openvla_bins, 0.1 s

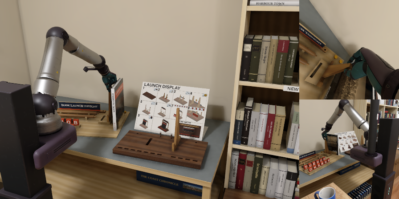R -252 -66 1827, 19 93 33, 14 -36 92, 9, tips 15 29 124, 15 62 125, 7 44 74, -10 40 66, -21 39 59. Base. Camera 802, -1 -93 -36

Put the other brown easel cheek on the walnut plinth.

128 128 128 128 128 128 0 129 134 126 129 120 125 128 128 126 128 128 127 127 128 127 128 128 128
